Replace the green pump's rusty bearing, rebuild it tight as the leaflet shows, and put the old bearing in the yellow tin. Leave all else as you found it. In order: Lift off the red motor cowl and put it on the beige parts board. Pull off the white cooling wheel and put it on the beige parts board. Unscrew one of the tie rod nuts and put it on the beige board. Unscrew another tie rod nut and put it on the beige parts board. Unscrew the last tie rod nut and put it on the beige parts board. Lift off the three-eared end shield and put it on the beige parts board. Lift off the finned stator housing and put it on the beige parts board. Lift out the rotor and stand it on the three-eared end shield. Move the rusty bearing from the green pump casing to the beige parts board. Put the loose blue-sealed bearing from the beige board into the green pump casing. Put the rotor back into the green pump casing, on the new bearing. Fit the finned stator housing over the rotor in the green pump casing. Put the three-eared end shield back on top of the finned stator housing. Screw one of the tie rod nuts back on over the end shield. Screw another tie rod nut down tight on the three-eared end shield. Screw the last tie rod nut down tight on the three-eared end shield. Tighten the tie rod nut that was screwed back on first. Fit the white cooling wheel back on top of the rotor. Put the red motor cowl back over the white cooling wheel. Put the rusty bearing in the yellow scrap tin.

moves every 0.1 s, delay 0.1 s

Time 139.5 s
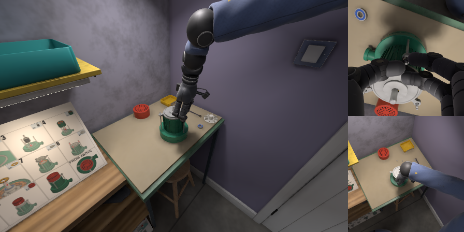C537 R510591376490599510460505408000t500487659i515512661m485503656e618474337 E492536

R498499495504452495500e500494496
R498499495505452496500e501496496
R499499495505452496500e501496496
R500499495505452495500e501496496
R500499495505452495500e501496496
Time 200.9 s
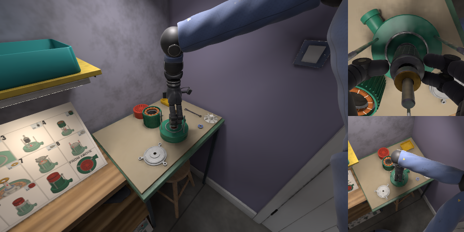C537 R500603387500600500518500402048t500464658i515535660m485534660e596479351 E492536

R499498499500498500500t500504500i500496500m500496500
R499498499500497500500t500505500i500495500
R499499499500499500500i500495500m500496500
R500499499500502500500t500505499i500497499
R500499499500501500500t500513496i500491497m500491497
R499499499500499500500t500520491i500484493m500485493
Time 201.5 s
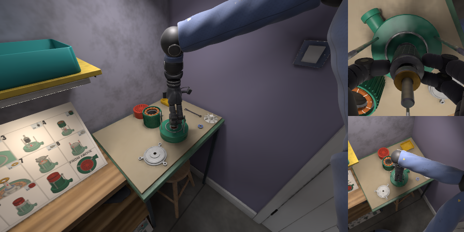C537 R500603387500600500519500402042t500467658i515532660m485532660e596479351 E492536

Rt500522489i500482492m500482492
R499499499501501499500t500522490i500481492m500481492
R499498498501500499500
R499498498500499500500
R500497499500500500500
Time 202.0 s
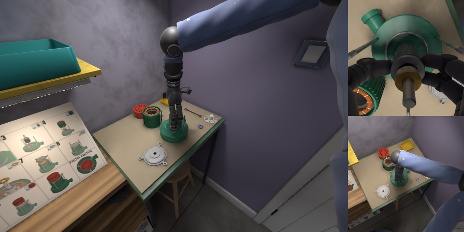C537 R500603387501600500520500402040t500469658i515531660m485531660e595479351 E492536

R500496499500502500500
R499493499
R499490499
R499486499
R499482498
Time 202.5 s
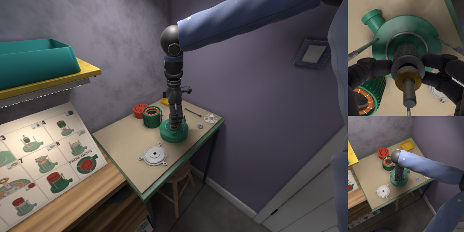C537 R500602387500600500518500402039t500470659i515532660m485532660e596478351 E492536

R499476498e500490492
R499473498e500489491
R497471496e500488491
R494471491e498488492
R487477479e495489493
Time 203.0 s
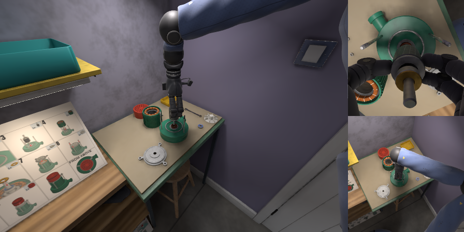C537 R500591386500600500518500402039t500470659i515532660m485532660e597473347 E492536

R480484467e492491495
R477489462e489493498
R477491461e489494500
R477494461e488495501
R477496460e486496501
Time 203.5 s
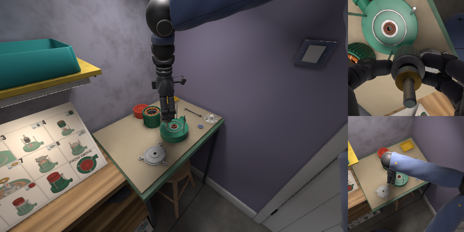C537 R490585371500600501518500402039t500470659i515532660m485532660e592468344 E492536

R477500460e484498503
R478506462e483501506
R483518472e485509511
R489528482e487516515
R495529491e492517515
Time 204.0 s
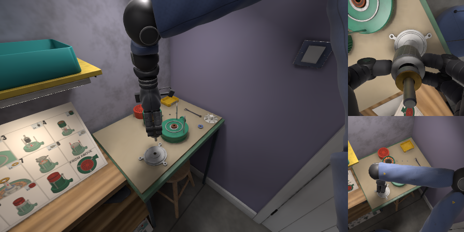C536 R480589352501600501518501402039t500470659i515532660m485532660e582467347 E492536

R499522496e496515513
R500514498e499511509
R499507498e501508506
R499503499e501505503
R499501499e501503502
